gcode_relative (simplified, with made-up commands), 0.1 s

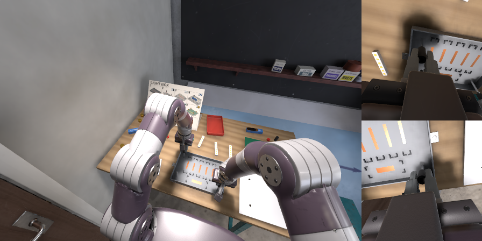R 348 -66 99, 19 0 -98, 1 -100 0, 16. L 480 159 99, 0 0 -100, 0 -100 0, 16. Base. Camera 20 26 793, 68 23 -70, 32 -95 0

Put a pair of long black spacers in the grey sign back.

T1 G91 G1 X0.4 Y0.1 Z-0.6 A0.0 B0.0 C0.0 S10.1
T2 G91 G1 X0.2 Y0.1 Z-1.1 A0.0 B0.0 C0.0 S10.1
